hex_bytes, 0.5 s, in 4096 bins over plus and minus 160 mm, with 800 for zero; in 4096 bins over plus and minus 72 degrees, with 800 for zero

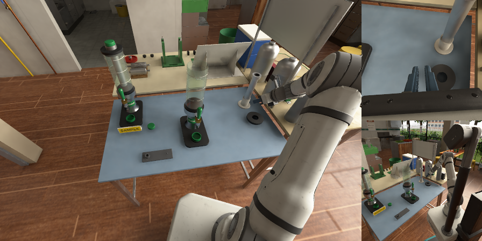R 435 585 644, -25 79 55, 91 0 41, 12. Base. Camera 1544, 0 76 65, 100 0 0

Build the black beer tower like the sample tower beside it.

4CCABAC0C76E8B28ABE3A800800800
